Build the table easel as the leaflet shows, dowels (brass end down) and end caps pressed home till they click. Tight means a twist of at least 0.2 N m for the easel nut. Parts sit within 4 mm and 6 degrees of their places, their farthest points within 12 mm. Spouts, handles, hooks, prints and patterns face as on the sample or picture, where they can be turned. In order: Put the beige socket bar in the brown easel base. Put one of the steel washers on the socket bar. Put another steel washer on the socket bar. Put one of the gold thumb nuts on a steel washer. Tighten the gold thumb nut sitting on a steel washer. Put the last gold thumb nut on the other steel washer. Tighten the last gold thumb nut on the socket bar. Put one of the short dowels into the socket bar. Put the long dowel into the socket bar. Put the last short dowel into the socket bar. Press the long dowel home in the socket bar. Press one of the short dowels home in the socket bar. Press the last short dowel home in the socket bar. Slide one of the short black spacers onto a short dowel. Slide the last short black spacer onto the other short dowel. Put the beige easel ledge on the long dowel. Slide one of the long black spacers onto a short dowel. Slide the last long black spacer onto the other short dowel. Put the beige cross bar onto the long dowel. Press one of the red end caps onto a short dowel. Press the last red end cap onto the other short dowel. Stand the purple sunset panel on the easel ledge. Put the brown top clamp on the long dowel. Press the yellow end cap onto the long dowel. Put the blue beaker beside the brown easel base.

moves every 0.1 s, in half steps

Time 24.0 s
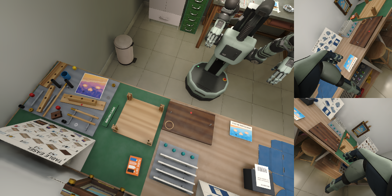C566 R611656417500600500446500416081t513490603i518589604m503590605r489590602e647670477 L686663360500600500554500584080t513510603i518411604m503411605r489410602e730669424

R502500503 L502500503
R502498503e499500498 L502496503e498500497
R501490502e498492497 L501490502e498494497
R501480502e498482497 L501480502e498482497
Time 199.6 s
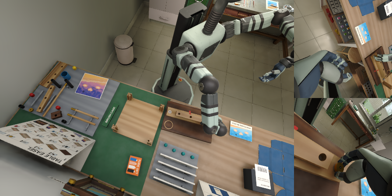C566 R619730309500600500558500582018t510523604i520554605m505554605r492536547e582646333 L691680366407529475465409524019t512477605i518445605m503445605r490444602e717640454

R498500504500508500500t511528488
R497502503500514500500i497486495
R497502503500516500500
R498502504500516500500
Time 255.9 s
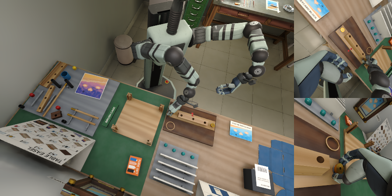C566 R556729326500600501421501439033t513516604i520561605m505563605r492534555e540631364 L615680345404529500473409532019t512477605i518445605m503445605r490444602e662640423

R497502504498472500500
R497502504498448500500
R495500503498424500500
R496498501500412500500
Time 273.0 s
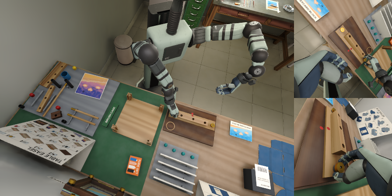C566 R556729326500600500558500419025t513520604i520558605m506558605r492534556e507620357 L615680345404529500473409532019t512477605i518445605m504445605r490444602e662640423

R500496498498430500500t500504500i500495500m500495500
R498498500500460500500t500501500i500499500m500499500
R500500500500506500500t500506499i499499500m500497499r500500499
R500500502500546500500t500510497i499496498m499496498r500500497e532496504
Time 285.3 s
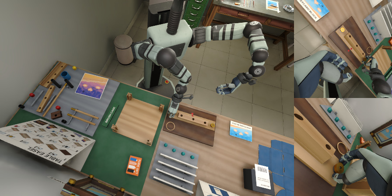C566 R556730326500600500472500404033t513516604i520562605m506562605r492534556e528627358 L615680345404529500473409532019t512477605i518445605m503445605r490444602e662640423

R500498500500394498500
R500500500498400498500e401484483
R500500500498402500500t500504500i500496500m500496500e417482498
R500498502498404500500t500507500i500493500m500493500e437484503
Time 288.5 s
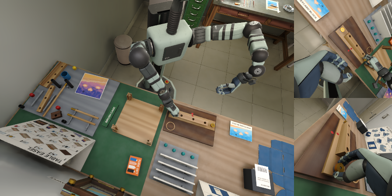C566 R556729326501600500579499439022t513521605i520555606m505556605r492534555e497623354 L615680345404529500472409532019t512477605i518445605m503445605r490444602e662640423

R498500500500518500500t501511497i500496498m500496498r500500497
R499500504500558500500t501513497i499494498e540496505
R499498504500580500500t501511497e547508496
R500498502500590500500t503512497i499493498m500496499r500500498e571512498
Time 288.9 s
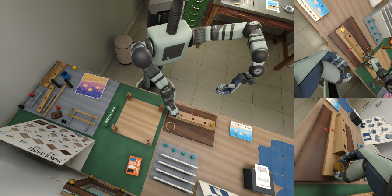C566 R556730326501600500556500417019t511523604i520555605m506554604r492534552e503623354 L615680345404529500473409532019t512477605i518445605m504445605r490444602e662640423

R500498500500594500500r500500498
R500496500500596502500t504511497r500500498
R500496502500600502500
R500496500498604500500r500500498e588528519
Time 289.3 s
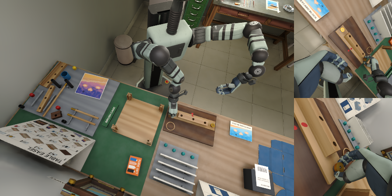C566 R556730326500600501491501400019t511523604i520554605m506554605r492534550e524624359 L615680345404529500473409532019t512477605i518445605m503445605r490444602e662640423

R498496500498608500500
R498496502498602500500t503508498i499496499m500498499
R500496502500582500500t501502500i500499500m500499500r500500501
R500496502500552500500t501500500i500501500m500501500
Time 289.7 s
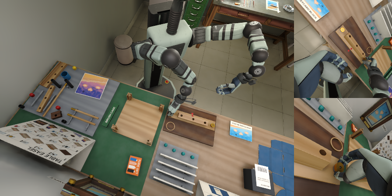C566 R556730326501600500429501429020t511522604i520555605m506554605r492534549e536631360 L615680345404529500473409532019t512477605i518445605m503445605r490444602e662640423

R498496500500504500500t500499500i500501500m500501500
R498498500500460500500i500501500m500501500
R498498500500426500500t501499500i500502500m500501500
R498500502500404500500t501497500i500504500m500504500
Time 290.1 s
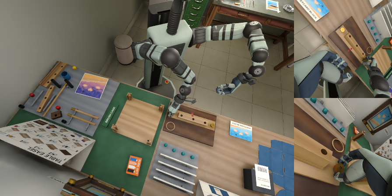C566 R556730326501600500445500416023t511520604i520556605m506556605r492534550e533629360 L615680345404529500473409532019t512477605i518445605m503445605r490444602e662640423

R498500502498396500500t501495500i500506500m500507500r500500502e432470484
R498500502498396500500t501496500r500500504
R498500500500398500500t501498500e399484472
R498500500500400500500t501504500i499497500m500497500r500500504e407480488
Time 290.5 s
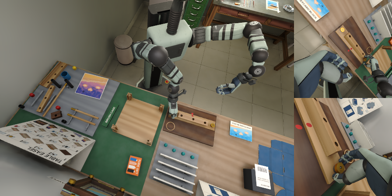C566 R556730326500600500508500400033t512516604i520562605m506562605r492534553e517623357 L615680345404529500473409532019t512477605i518445605m503445605r490444602e662640423

R500498500500404498500t501506500i499495500m500493500e423480499
R500496500498408498500i500495500m500490500
R500496500498420500500t500505500i500495500m500495500e425514479
R498498498500438500500t500499500i500495500m500496500
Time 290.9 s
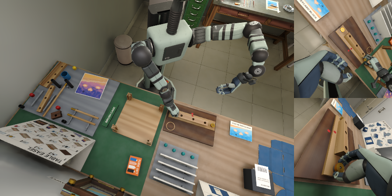C566 R556729326501600499573499432023t513521605i520557605m506555605r492534556e500622355 L615680345404529499473409532019t512477605i518445605m503445605r490444602e662640423

R500498500500478500500t500503499i500499499m499499499
R500500502500522500500t500507498i500498499m499498499r500500498
R499500504500560500500t501510498m500498499e536498502
R499500504500584500500i499497499m500497499r500500497e546510494
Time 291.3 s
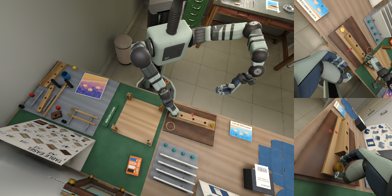C566 R556730326500600500567500426020t511522604i520555605m505554605r492534554e501622354 L615680345404529500472409532019t512477605i518445605m503445605r490444602e662640423

R498498502500592500500i499496499e573512501
R500498500500592500500t503509498i499495499m500495498r500500498
R500498500500596500500t503510498i499494499m500494498r500500498
R500496502498602500500i499495499m500495498r500500498
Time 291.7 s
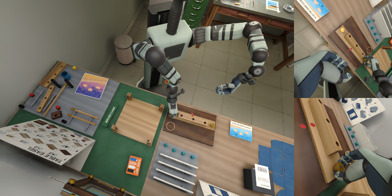C566 R556730326501600501507501400019t512522604i520555605m505553605r492534552e519624357 L615680345404529500473409532019t512477605i518445605m503445605r490444602e662640423

R500496502498606500500t503511497r500500498
R500498500498608502500r500500498e572540506
R500496502500600500500t502507498i500497499m500497499r500500499
R500496502500580500500t501501500i500499500m500499500r500500501
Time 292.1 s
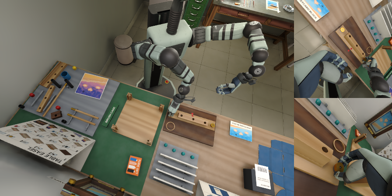C566 R556730326501600500438501422019t511522604i520555605m505553605r492534550e534630360 L615680345404529500473409532019t512477605i518445605m503445605r490444602e662640423

R500496502500554500500t500499500i500501500m500501500
R498496502498528500500
R498498502t501499500i500501500m500501500
R498500502500502500500i500502500
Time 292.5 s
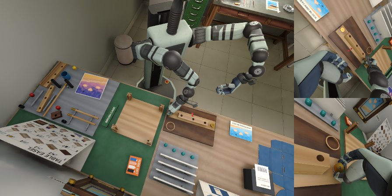C566 R556729326501600499420500440023t511520604i520556605m505555605r492534551e537633360 L615680345404529500473409532019t512477605i518445605m503445605r490444602e662640423

Rt501496500i500504500m500504500
Rt501495500i500505500m500508500r500500502
Rt501496500m500507500r500500503
R498498502t501499500i500503500m500504500r500500504
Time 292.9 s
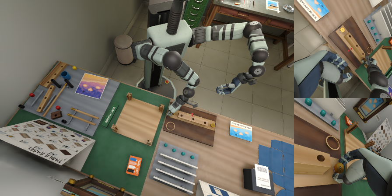C566 R556730326501600500420500440031t512517604i520560605m505560605r492534552e538633360 L615680345404529500473409532019t512477605i518445605m504445605r490444602e662640423

hold
hold
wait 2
R498500502500498500500
R498500500500488500500
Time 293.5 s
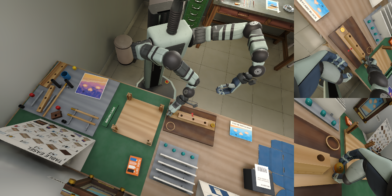C566 R556730326501600500421500438033t512517604i520562605m505562605r492534555e538633360 L615680345404529500473409532019t512477605i518445605m504445605r490444602e662640423

R496500499500474500500
R496500499500448500500
R496500501500424500500
R498498502500412500500
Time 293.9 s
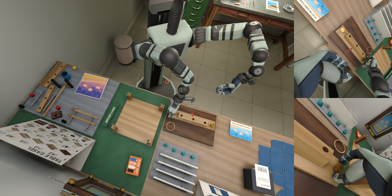C566 R556730326500600500454500411033t512517604i520562605m505562605r492534555e533629360 L615680345404529500473409532019t512477605i518445605m503445605r490444602e662640423

R498498500500410500500
R498498500500412500500
R498500500500410500500
R500500502500410498500
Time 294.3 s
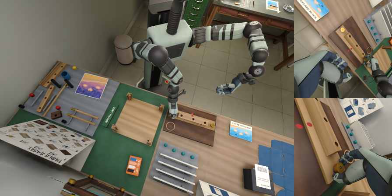C566 R556730326500600500518500402033t512517604i520562605m505562605r492534555e520623357 L615680345404529500473409532019t512477605i518445605m503445605r490444602e662640423

R500498502500410498500t500502500i500498500m500498500
R498498500500412500500t500505500i500495500m500495500
R498500500500414500500i500492500m500492500e385532472
R500500500498426500500t500504500i500495500m500495500
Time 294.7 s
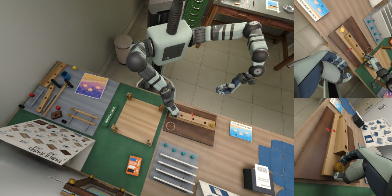C566 R556730325500600500572500430024t512520604i520557605m505557605r492534555e495626351 L615680345404529500473409532019t512477605i518445605m503445605r490444602e662640423

R500498502498446498500t500504500i500495500m500495500
R502498502500486500500t500502500i500499500m500499500
R500498502500526500500t501506499i500497499m500498499r500500499
R500500502500560502500t501510497i499495498m500497498r500500497e552488503
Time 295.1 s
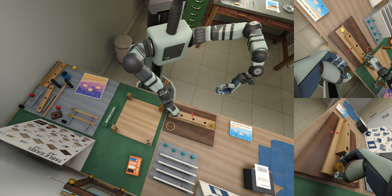C566 R556730325500600500572500431021t512522604i520555605m505554605r492534555e491628351 L614680345404529500472409532019t512477605i518445605m504445605r490444602e662640423

R500500502500578500500t501511497m500496498
R500498502500588500500t502512497i499493499m500495499
R500496502500592500500r500500498
R500496502498594502500r500500498
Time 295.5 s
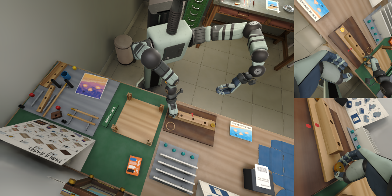C566 R556730326500600501517501402019t511523604i520554606m506553605r492534552e512624354 L615680345404529500473409532019t512477605i518445605m504445605r490444602e662640423

R498498502498598502500t504512497i499494498r500500498
R498498502498604500500r500500498
R498498502498608500500
R500496502498602500500t503508498i499496499m500497499e559544502
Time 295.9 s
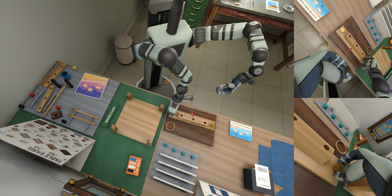C566 R556730326500600500446500416019t511522604i520554605m506553605r492534549e531628360 L615680345404529500473409532019t512477605i518445605m503445605r490444602e662640423

R500496500500582500500t500502500i500499500m500499500r500500501
R500498500500550500500t500499500i500501500m500501500
R498498500500504500500
R498498502500460500500t501500500i500501500m500501500
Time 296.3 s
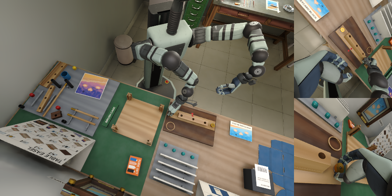C566 R556730326500600500429500430022t510520604i520555605m506554605r492534550e536633359 L615680345404529500473409532019t512477605i518445605m503445605r490444602e662640423

R498498500500426500500t501499500i500502500m500501500
R498498500500406500500t501497500i500504500m500504500
R498498502500396500500t501494500i500507500m500508500r500500502
R498500502500396500500t502494500r500500503
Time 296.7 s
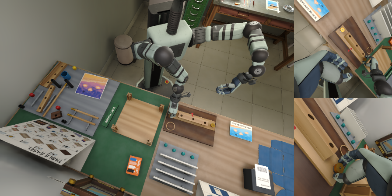C566 R556730326500600500490500401031t511517604i520560605m506560605r492534551e526626359 L615680345404529500473409532019t512477605i518445605m503445605r490444602e662640423

R498500500500396498500t501498500m500504500r500500504
R498500500500400498500t501505500i500496500m500496500r500500504e403482483
R498500500500402500500t501507500e429478502
R502496502498406500500i500494500m500495500e454484506
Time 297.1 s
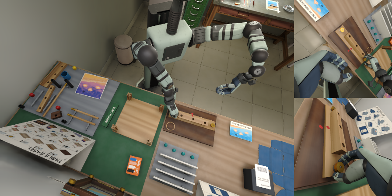C566 R555730326500600500551500414028t512518604i520559605m506559605r492534555e508621356 L614680345404529500472409532019t512477605i518445605m503445605r490444602e662640423

R502496500498418498500t500505500i500494500m500494500e458500495
R500496498500440498500t500504500i500494500m500495500
R500500500500482500500t500503499i499499499m500499499r500500499
R498500502500526500500t500507498i499498499m499499499r500500498
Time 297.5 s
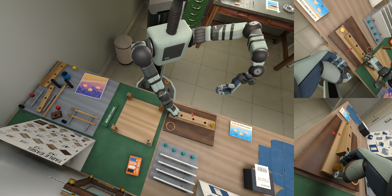C566 R556730325500600500579500438021t513521605i520555605m506554605r492534555e502621355 L614680345404529500472409532019t512477605i518445605m503445605r490444602e662640423

R499500504500562500500t501510497i499497498m499498498e543494512
R499500504500584500500i499495499r500500497e548504504
R500498502500594500500t502511497i499493498m500495498e556520494
R498498500500600500500t503510498r500500498e579524500
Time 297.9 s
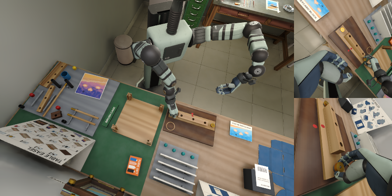C566 R555730326500600501529501404019t511523604i520555605m505554604r492534552e511622356 L615680345404529500472409532019t512477605i518445605m503445605r490444602e662640423

R498496500498602500500r500500498
R500496500498604502500m500497499r500500498
R500496502498606502500t503512497i499495499r500500498e584534517
R500496502498608500500t503512497r500500498
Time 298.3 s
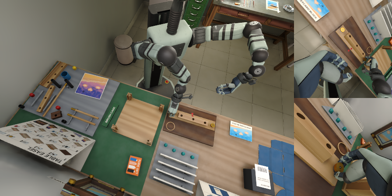C566 R556730326500600500456500410019t511522604i520555605m505553604r492534550e530627360 L615680345404529500473409532019t512477605i518445605m503445605r490444602e662640423

R498496500498594500500t502505499i500498499m500499499r500500499
R498496500500574500500t500499500i500499500m500499500r500500501
R498496502500534500500i500500499m500500499
R498498502500486500500t501499500i500501500m500501500
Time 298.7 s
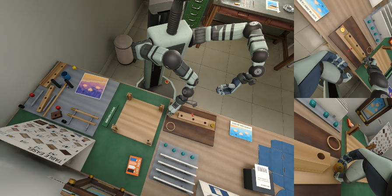C566 R556730326500600500425500433021t510521604i520555605m505554604r492534551e537633360 L615680345404529500473409532019t512477605i518445605m504445605r490444602e662640423

R498498502500444500500t501499500i500501500
R498498500500414500500t501498500i500502500m500502500
R498500500500398500500t500495500i500505500m500506500r500500501
R498500502500396500500t501496500i500505500m500506500r500500502
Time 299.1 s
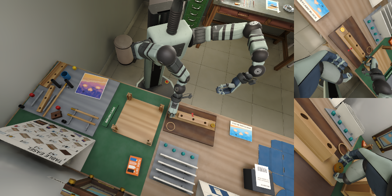C566 R556730326500600500479500402028t511518604i520559605m505558604r492534551e530626360 L615680345404529500473409532019t512477605i518445605m503445605r490444602e662640423

R498500502500398498500t501498500m500505501r500500503
R500500502500400498500m500503501r500500503e399484474
R500500500500402500500t501505500i500497500m500497501r500500503e415482489
R500498500500402500500t501506500i500496500m500496500e441482500
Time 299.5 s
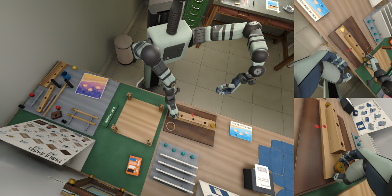C566 R556730326500600500549500413029t512518604i520560605m505560605r492534555e511621357 L614680345404529500473409532019t512477605i518445605m503445605r490444602e662640423

R502496500500408500500i500496500m500495500e458490499
R500496500498426498500t500504500i500496500m500495500
R500498500500456498500t500499500i500496500m500495500
R498498500500500498500i500496500m501500500
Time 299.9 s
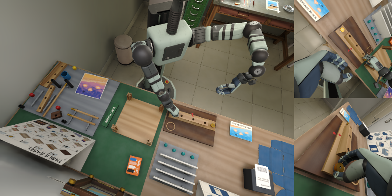C566 R556730325501600500581500441022t513521604i520556605m505555606r492534555e503621356 L615680345404529500472409532019t512477605i518445605m503445605r490444602e662640423

R498500502500542500500t500503500i499500500m500499500
R499500504500574502500t501508498i499498499m500498498r500500499e556494516
R497500504500590502500t501509498i499497499m500496498r500500497e554508503
R498498502500596500500t501507499e560522494
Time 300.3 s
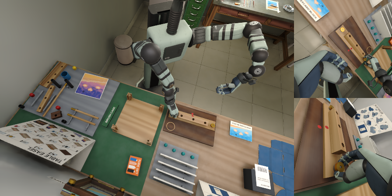C566 R556730326500600500540500408020t512523604i520556605m505555605r492534554e511620358 L615680345404529500473409532019t512477605i518445605m503445605r490444602e662640423

R498496502500600500500t502507499i500495499m500495499e584524507
R498496502498604500500t502508498r500500498
R498496502498606502500t502510498i499495499r500500498
R498496502498606500500t502512497i499494498m499495498r500500498
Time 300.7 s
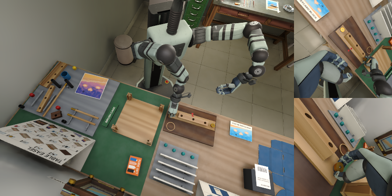C566 R556730326500600500466500406020t512523604i520555605m505554605r492534551e529625361 L615680345404529500473409532019t512477605i518445605m503445605r490444602e662640423

R498498502498604500500t501509498i499495499m500496499
R498498502498586500500t501503500i500498500m500499500r500500501
R498496502500562500500t500499500i500501500m500501500
R498498502500532500500m500501500
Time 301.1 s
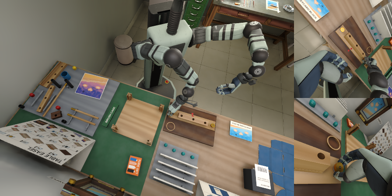C566 R556730326500600500422500438022t511521605i520556605m505555606r492534552e538632362 L615680345404529500473409532019t512477605i518445605m503445605r490444602e662640423

Rt501499500i500502500
Rm500501500
R498498502500500500500t501497500i500504500m500503500
Rt501495500i500505500m500506500r500500501
Rm500506500r500500502
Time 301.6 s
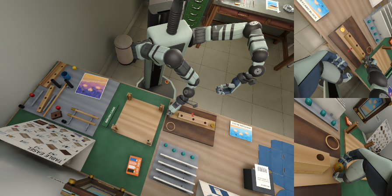C566 R556730326500600500420500439026t512519605i520559605m505557606r492534552e539632362 L615680345404529500473409532019t512477605i518445605m503445605r490444602e662640423

Rt501498500r500500503
hold
hold
hold
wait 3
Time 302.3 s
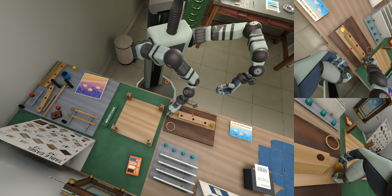C566 R556730326500600500421500439033t513516605i520562605m505562606r492534555e539632362 L615680345404529500473409532019t512477605i518445605m503445605r490444602e662640423

R496500499500488498500
R496500497500472498500
R496500497500438500500
R498500500500406500500e456466496
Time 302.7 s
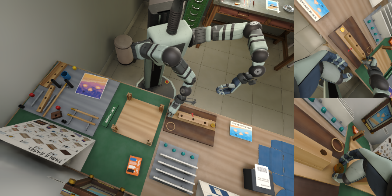C566 R556730325500600500444500417033t513516605i520562605m505562606r492534555e536629362 L615680345404529500473409532019t512477605i518445605m503445605r490444602e662640423

R498498502500392498500
R498500502500388498500
R498500500500392500500
R500500500498396500500t500503500i500499500m500498500e410480480
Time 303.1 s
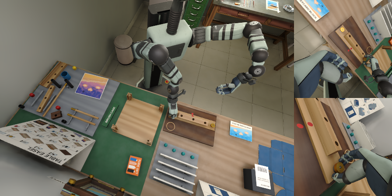C566 R556730325500600501520501402033t513516605i520562605m505562606r492534555e520623358 L615680345404529500473409532019t512477605i518445605m503445605r490444602e662640423

R500500500498402498500t500506500i500495500m500495500e428480495
R500498500500408498500t500506500m500495500e430492492
R502496500500416500500t500506500i500495500m500495500
R502496500498430500500t499500500i499494500m500494500
